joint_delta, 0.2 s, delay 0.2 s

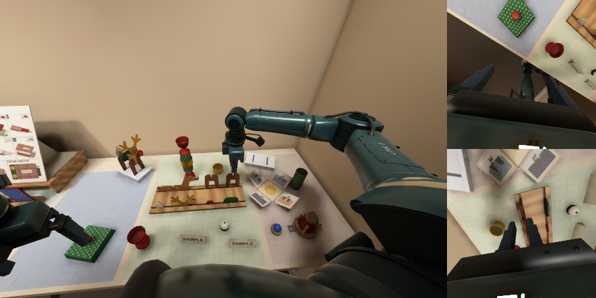R joints 79 50 -86 99 83 -87 -22, 473 -237 136, 0 1 -100, -95 33 1, 24. L joints 85 67 -78 131 -87 97 -116, 340 247 219, 0 0 -100, 0 -100 0, 110. Torso joints 424. Base. Head -24 39. Camera 108 -34 563, 71 -31 -63, -40 -92 0

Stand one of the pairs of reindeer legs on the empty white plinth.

R493499498500495506501500 L500499500499500500501500 B500500500 E500500
